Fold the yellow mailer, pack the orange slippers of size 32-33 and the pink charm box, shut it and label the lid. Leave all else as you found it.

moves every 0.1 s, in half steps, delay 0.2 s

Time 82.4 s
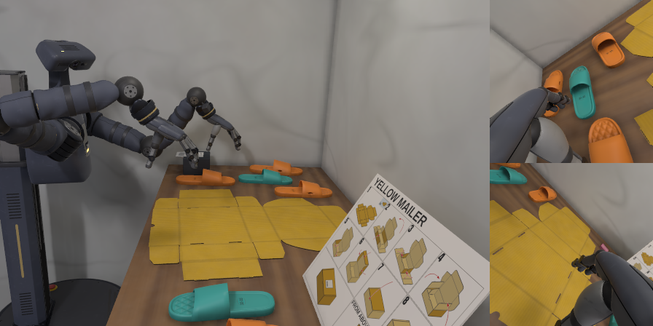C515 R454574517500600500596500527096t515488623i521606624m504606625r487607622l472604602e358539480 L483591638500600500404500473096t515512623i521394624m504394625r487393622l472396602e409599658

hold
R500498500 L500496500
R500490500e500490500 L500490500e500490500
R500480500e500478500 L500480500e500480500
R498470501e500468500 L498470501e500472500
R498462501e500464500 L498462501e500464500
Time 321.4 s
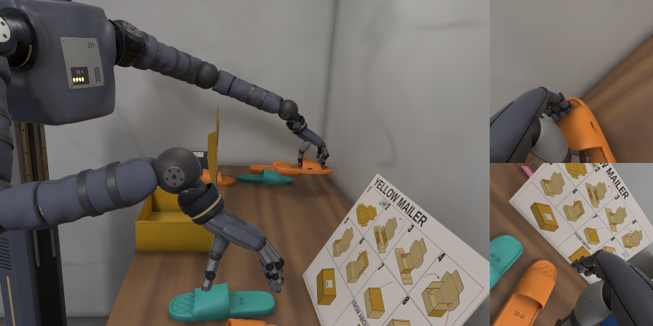C515 R503591403502599486599500516096t515490624i521603625m504603625r488604622l472602603e401561402 L565595609499599514400500494056t515493625i521421625m504423625r488416621l473423609e467521613

Lr500502500 B499500501
L500498500t500489500i500509499m501509499l500504500 B490500510
B475499526
R496496505 L492496507 B461499542
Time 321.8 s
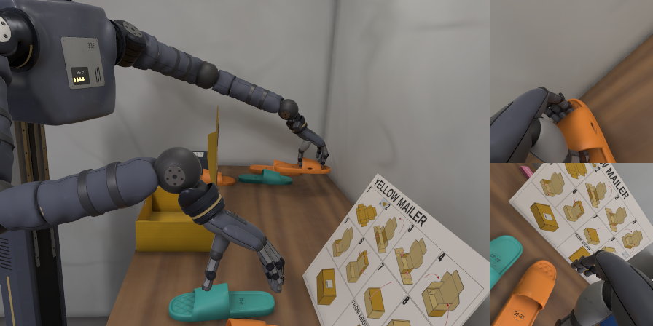C515 R503591403502599486599500516096t515490624i521603625m504603625r488604622l472602603e401561402 L565595609499599514400500494054t515492624i521422625m504424625r488418621l473425609e466521613

B456498547
Lt500489500r500502500 B460498542
R496496500 B472499529
hold
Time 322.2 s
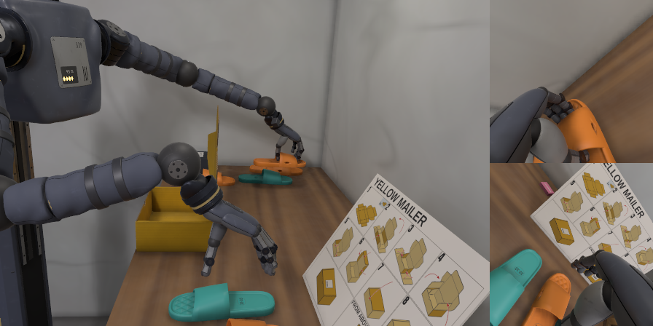C515 R498591424504599487596500528096t515490624i521603625m504603625r488604622l472602603e397561411 L535595636497599514402500482052t515492624i521424625m505426626r488419621l473429609e434521629

R514514488 L519506485
L517506489501500502500
hold
R491492505
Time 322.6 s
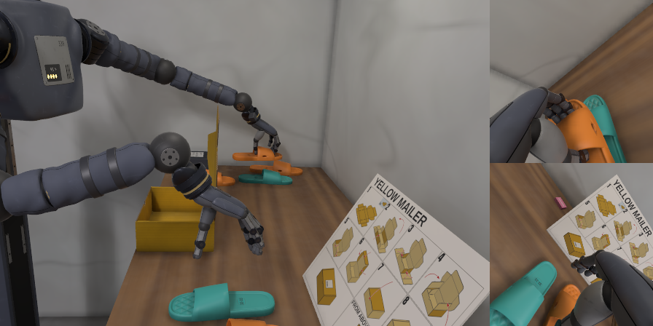C515 R496591429504599487595500531096t515490624i521603625m504603625r488604622l472602603e396561412 L526595642497599513402500479050t515491624i521424625m505427626r488421621l473429609e428521631

hold
hold
hold
hold
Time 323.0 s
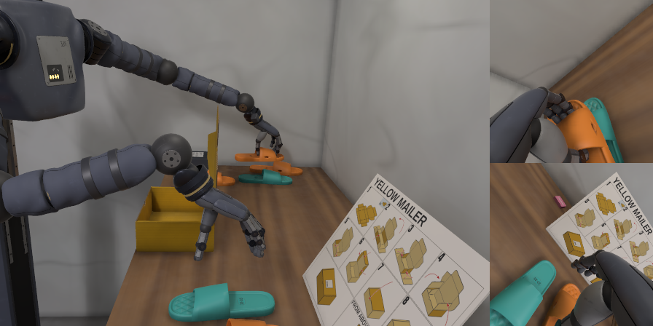C515 R496591429504599487595500531096t515490624i521603625m504603625r488604622l472602603e396561412 L527595642497599513402500479049t515490624i521425625m505427626r488421621l473429609e429521631

hold
L485494485500514500500
L473492467500530500500
L467494456500536500500t501491500m500507498r500501500
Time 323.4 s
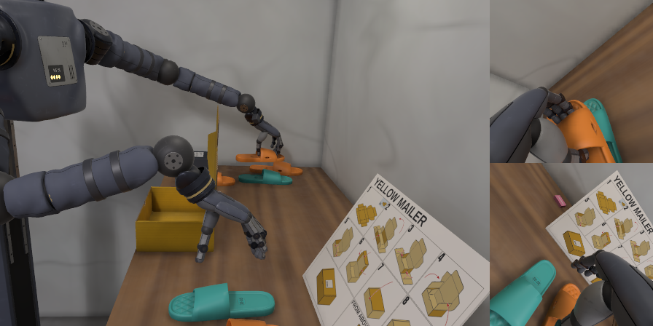C515 R497591429504599487595500531096t515490624i521603625m504603625r488604622l472602603e396561412 L527595641497599513402500480049t515489624i521425625m505427625r488421621l473429609e428520632

L468494454500538500500
L468492454500538500500
L466492455498538501500
L465494456498540501500
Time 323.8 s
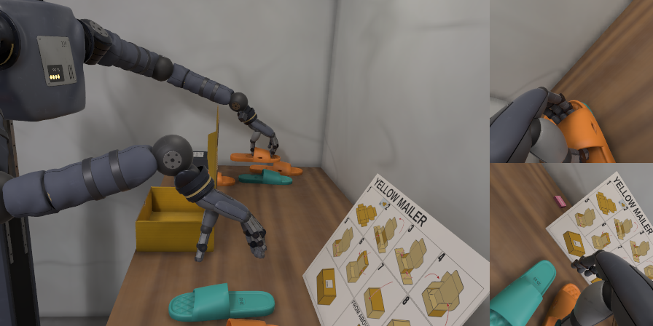C515 R496591429504599487595500531096t515490624i521603625m504603625r488604622l472602603e396561412 L521594633501599514400500503048t516489624i521425625m504428625r488421621l473429609e423517636

L464494458500540500500
L461494457500538500500
L458494459498538501500
L451494460498538501500
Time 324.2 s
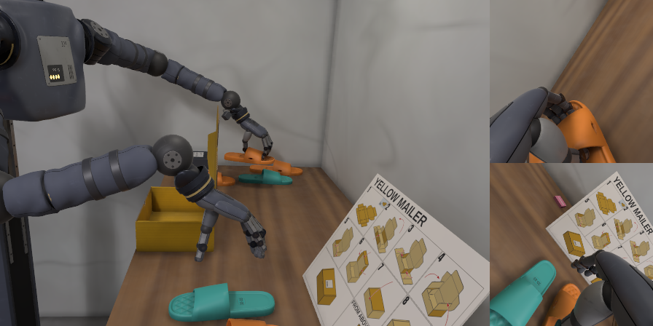C515 R496591429504599487595500531096t515490624i521603625m504603625r488604622l472602603e396561412 L514593624505599514405500532048t516489624i521425625m504428625r488421621l473429609e417514639

L444496460500538500500
L434498458500538500500
L424498457500538500500
L418498458498538501500
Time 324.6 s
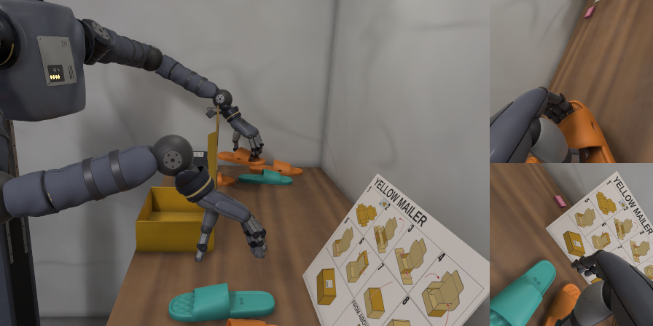C515 R496591429504599487595500531096t515490624i521603625m504603625r488604622l472602603e396561412 L503592615508599512418500558047t516489624i521426625m504428625r488421621l473429609e412509642

L412498459499538503500
L410498460501538502500
L408500461500538500500
L408500461498540501500
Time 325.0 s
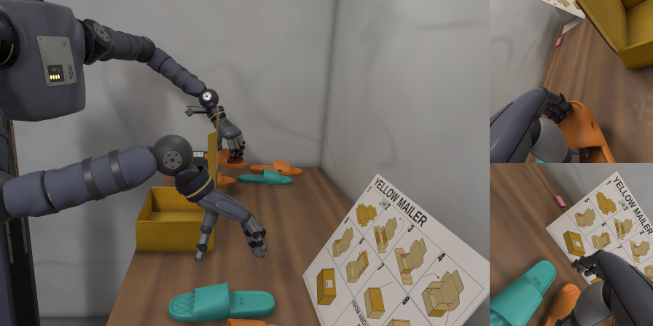C515 R496591429504599487595500531096t515490624i521603625m504603625r488604622l472602603e396561412 L484591605511599509440500580047t516489624i521426625m504428625r488421621l473429609e403499645

L410500460498540501500
L420500457500538500500
L432500450500538500500
L444500442501534502500
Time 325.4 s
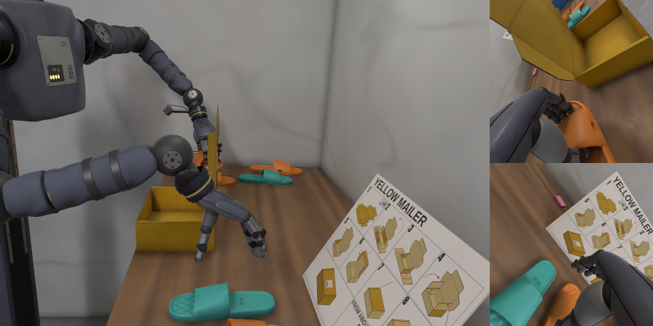C515 R496591429504599487595500531096t515490624i521603625m504603625r488604622l472602603e396561412 L466591598513599505463500593047t516489624i521426625m504429625r488421621l473429609e400493646

L457502432501528502500
L472502415500518500500
L489500399498510501500
L505498392498506501500t499492500m500506498r500501500
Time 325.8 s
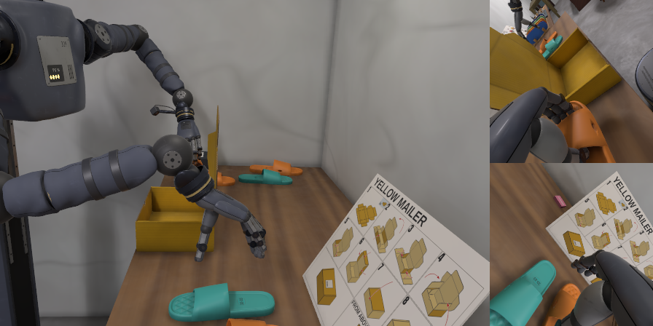C515 R496591429504599487595500531096t515490624i521603625m504603625r488604622l472602603e396561412 L454591585514599502487500599047t516489624i521426625m504429625r488421621l473429609e400493646

L519500392500504500500
L526500393500502500500e560584472
L527500394500502500500e566582462
L527498394500504500500
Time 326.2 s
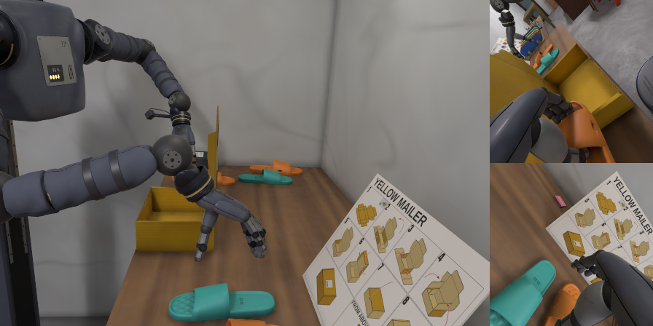C515 R496591429504599487595500531096t515490624i521603625m504603625r488604622l472602603e396561412 L453592563514599501493500600047t516489625i521426625m504429625r488422621l473429609e407507644

L524500394500504500500
L526500393499504498500
L523500396
L520500414500502500500
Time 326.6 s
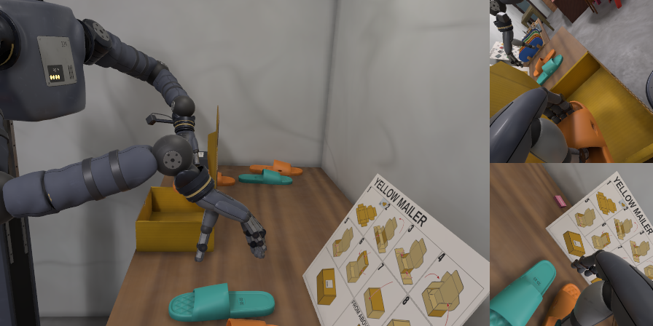C515 R496591429504599487595500531096t515490624i521603625m504603625r488604622l472602603e396561412 L459592540513599501495500600047t515489625i521426625m504429625r488422621l473429609e422525634

L514498438500502500500
L507498467
hold
hold
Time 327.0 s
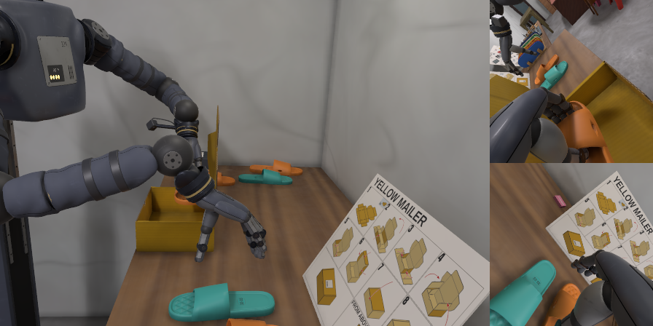C515 R497591429504599487595500531096t515490624i521603625m504603625r488604622l472602603e396561412 L463592521513599501497500600046t515489625i521426625m504429625r488422621l473429609e433537620

hold
hold
hold
L513520500500496500500
